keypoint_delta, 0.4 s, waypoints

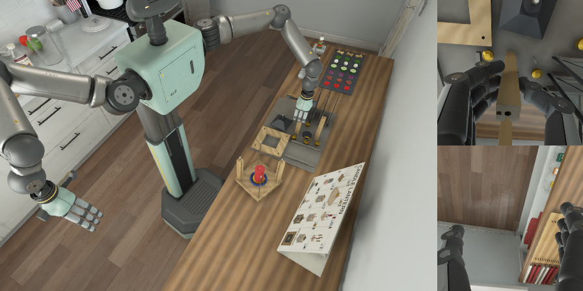R -497 765 322, 0 100 0, 97 -1 -24, 126, tips 0 -75 145, 23 74 147, 0 74 147, -23 74 147. L 378 1054 970, 0 100 0, 48 0 88, 18, tips 0 18 144, 23 -16 146, 0 -18 147, -23 -16 146. Base. Camera 1188, -5 80 60, 100 6 0

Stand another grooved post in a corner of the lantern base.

R500500500i500500500m500500500r500500500 L500495500492501486507501514t500495498i500503500m500507498r500502499 B500500500
